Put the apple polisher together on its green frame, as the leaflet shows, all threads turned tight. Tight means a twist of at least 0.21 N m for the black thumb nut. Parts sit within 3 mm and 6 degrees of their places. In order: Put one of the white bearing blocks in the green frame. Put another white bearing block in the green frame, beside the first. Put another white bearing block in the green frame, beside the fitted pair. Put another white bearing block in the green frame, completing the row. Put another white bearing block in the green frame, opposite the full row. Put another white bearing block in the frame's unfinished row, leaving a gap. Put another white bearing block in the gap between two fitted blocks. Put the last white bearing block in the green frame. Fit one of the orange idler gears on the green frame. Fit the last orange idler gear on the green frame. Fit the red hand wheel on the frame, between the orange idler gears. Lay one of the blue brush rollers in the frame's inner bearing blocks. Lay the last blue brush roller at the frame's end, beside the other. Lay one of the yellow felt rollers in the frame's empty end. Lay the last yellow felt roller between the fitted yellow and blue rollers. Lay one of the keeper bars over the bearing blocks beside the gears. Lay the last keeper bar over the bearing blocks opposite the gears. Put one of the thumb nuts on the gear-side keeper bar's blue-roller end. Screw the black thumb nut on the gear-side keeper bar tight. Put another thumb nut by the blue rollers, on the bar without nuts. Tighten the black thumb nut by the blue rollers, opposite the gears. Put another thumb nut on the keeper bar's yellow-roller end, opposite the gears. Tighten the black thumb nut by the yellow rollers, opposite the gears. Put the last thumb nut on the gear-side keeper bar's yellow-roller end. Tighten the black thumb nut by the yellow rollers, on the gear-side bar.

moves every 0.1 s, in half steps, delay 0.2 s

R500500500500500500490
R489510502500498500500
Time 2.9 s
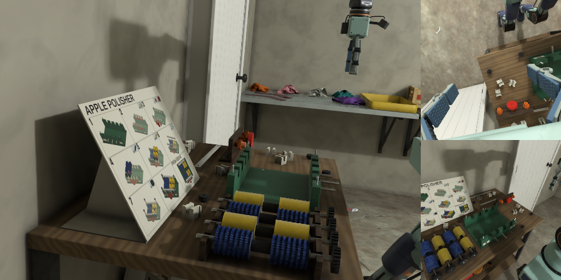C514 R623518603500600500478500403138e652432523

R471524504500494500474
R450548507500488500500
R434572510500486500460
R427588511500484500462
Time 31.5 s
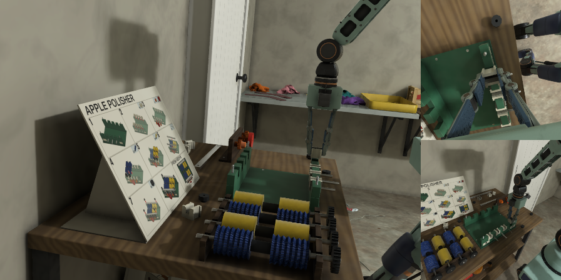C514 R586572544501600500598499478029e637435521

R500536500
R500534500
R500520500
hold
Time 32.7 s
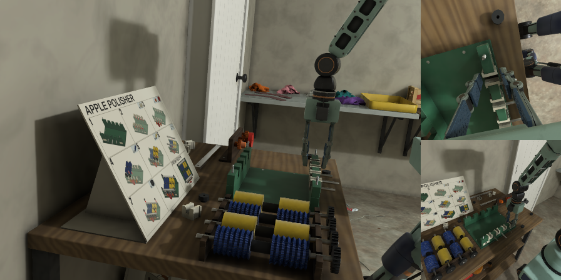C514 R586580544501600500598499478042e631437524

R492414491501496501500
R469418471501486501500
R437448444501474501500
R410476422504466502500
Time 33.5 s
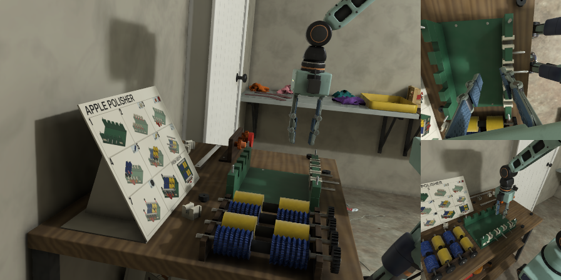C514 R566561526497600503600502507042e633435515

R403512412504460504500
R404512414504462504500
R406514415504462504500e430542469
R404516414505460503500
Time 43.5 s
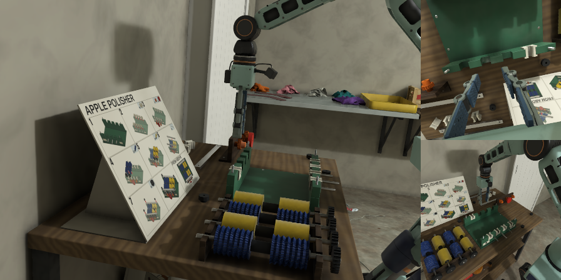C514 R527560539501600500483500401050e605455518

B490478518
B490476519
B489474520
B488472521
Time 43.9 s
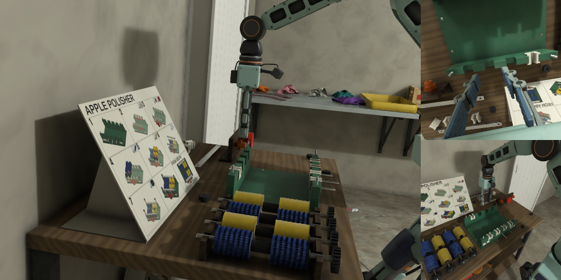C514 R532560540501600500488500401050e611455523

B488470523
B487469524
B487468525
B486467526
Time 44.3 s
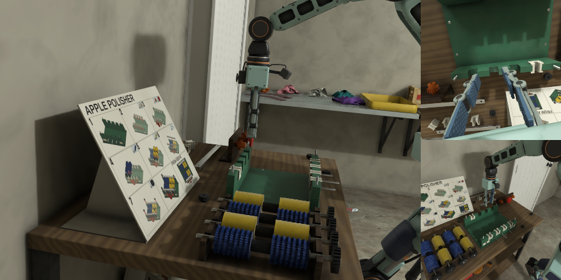C514 R538560542501600500495500400050e618455530

B486465527
B485464529
B484463529
B484462529
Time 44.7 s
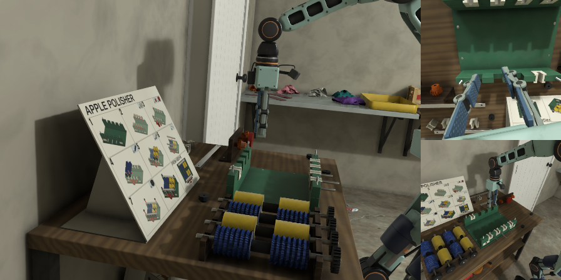C514 R544560544501600500503500400050e625455539

B484461530
B484461531
B484460531
B483459532
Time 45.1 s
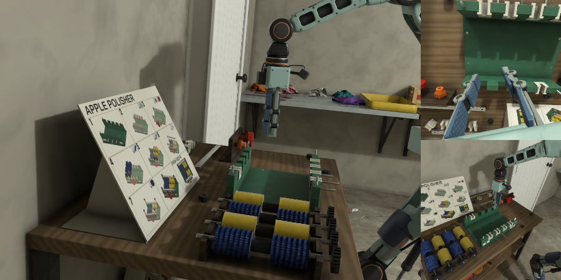C514 R552560548501600500512500401050e633455550

B483459532
B483459532
B484460531
B483459532
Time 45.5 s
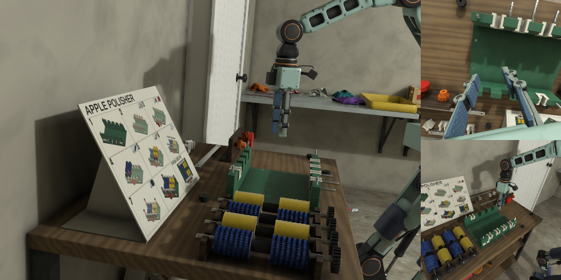C514 R559560552501600500521500402050e640455562

B483460532
B484460531
B484460531
B484460531
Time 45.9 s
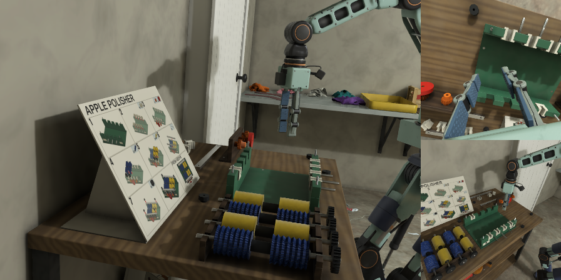C514 R566560557501600500531500405050e645455575

B484461530
B484462529
B485464528
B485464528
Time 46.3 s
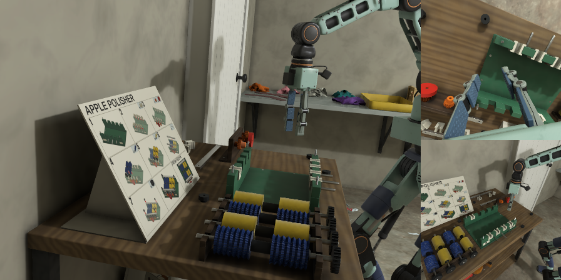C514 R572560562501600500539500408050e650455587

B485465528
B486467526
B487469525
B488470524
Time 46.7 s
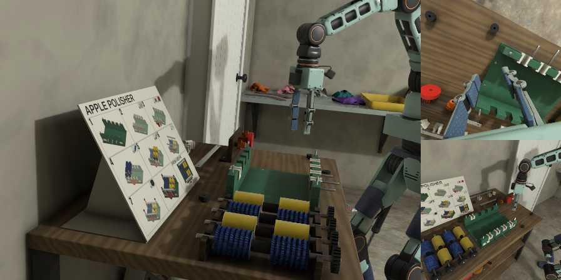C514 R578560568501600500547500412050e652455599

B488471522
B488473521
B489475520
B490476519
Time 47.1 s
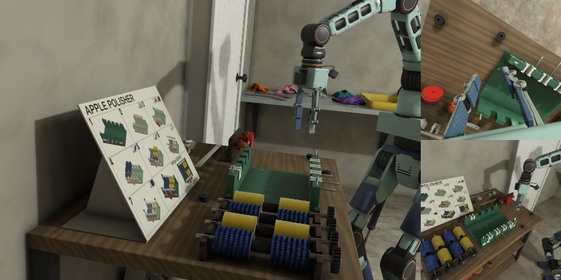C514 R581560572501600500553500415050e654455609

B491478517
B492480515
B492482514
B493484512
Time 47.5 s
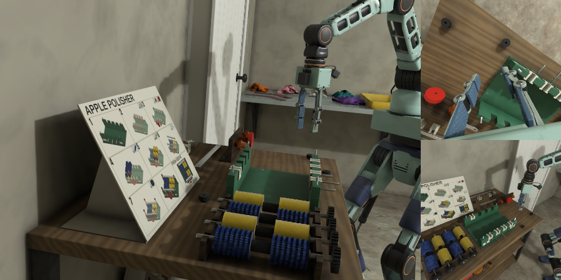C514 R584560576501600500558500418050e655455616

B494487510
B495489509
B496491508
B497493506
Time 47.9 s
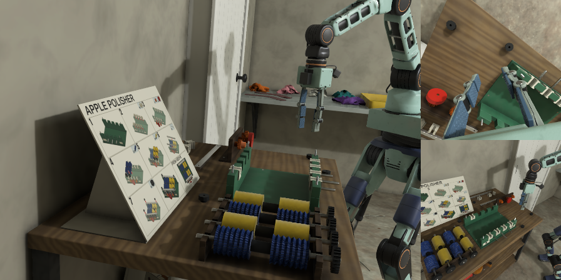C514 R586560579501600500561500420050e655455621

B498495504
hold
B500499501
B502496503
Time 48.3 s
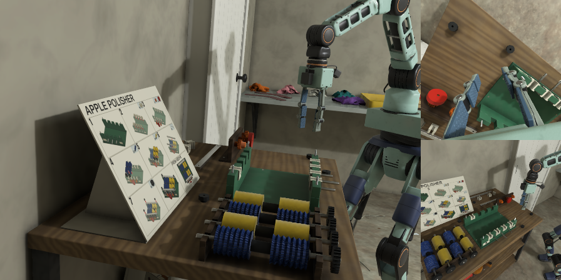C514 R587560580501600500562500421050e655455623

B504492506
B505487510
B507483513
B509480516
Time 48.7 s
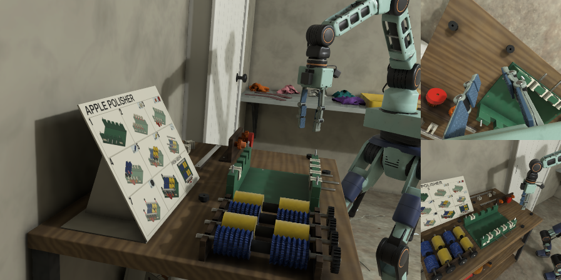C514 R586560580501600500563500422050e653455624

B511476519
B512473521
B513470524
B515468526
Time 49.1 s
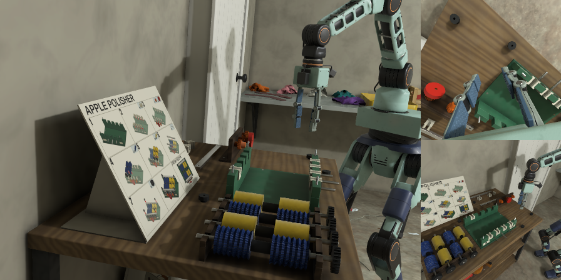C514 R582560578501600500567500426050e646455626

B516466527
B517465528
B517463529
B517463530
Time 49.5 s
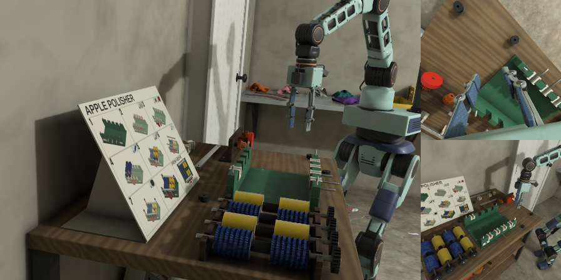C514 R576560576501600500572500431050e635455629

B517462531
B517463530
B517463529
B516465528
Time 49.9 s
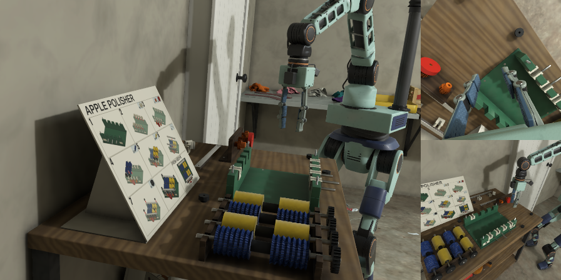C514 R569560573501600500578500438050e624455631

B515467527
B514469525
B513472522
B512475520
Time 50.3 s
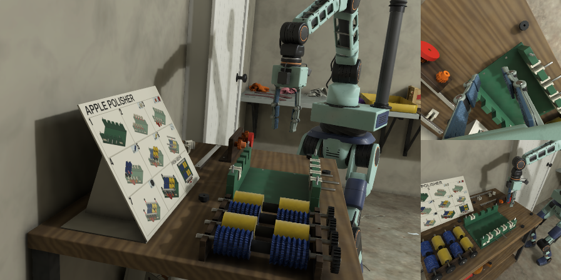C514 R563560569501600500583500445050e613455631

B510478518
B508481515
B507485512
B505489509
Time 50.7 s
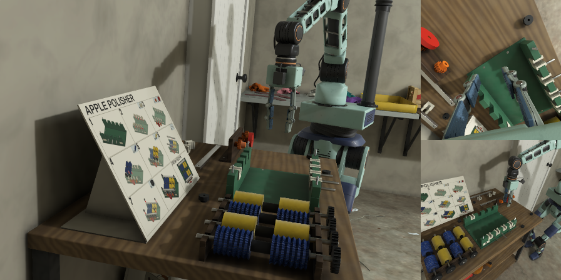C514 R559560566501600500586500450050e606455631

B503494505
hold
hold
R497500503
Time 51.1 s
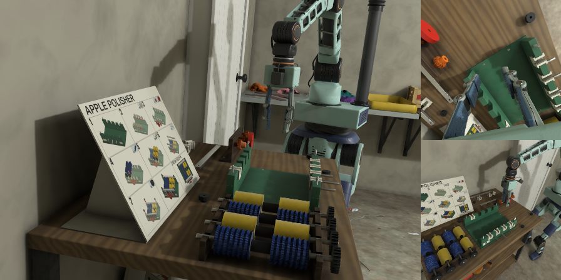C514 R557560565501600500588500452050e603455631

R478496514499498501500
R454494530497494500500
R429500550494492500500
R413510561493490501500
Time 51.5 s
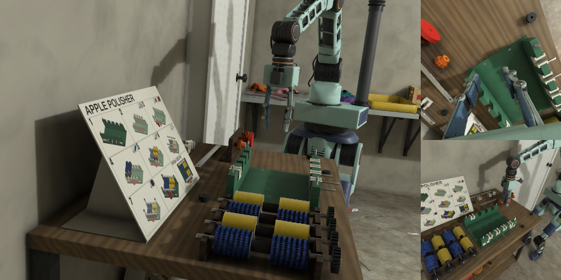C514 R554559567500600500588500453050e601455633

R403518568494488502500
R400522568494488502500
R400524568494488502500
R403522568493488504500
